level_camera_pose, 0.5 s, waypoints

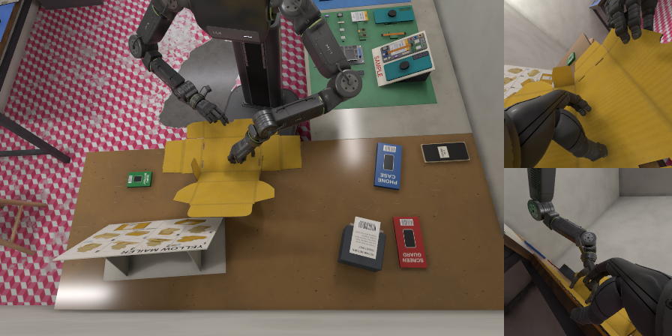R -223 1057 624, 56 60 -57, 42 -80 -42, 43, tips 13 10 105, 20 65 105, 5 66 105, -8 34 56, -18 33 51. L -146 1073 481, 2 99 -14, 97 1 25, 59, tips 13 -4 105, 20 -76 106, 6 -76 105, -8 -34 55, -18 -33 50. Base. Camera 1089, -10 92 38, 99 11 0
R444764406556560443542420458043t500500500i500500500m500500500r500500500l500500500 L464768370502599486597501525059t500500500i500500500m500500500r500500500l500500500 B500500500

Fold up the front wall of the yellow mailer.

R444762405555561444543421456028t499506499l499500500 L464771370502599486597501525055t505496500i501498500
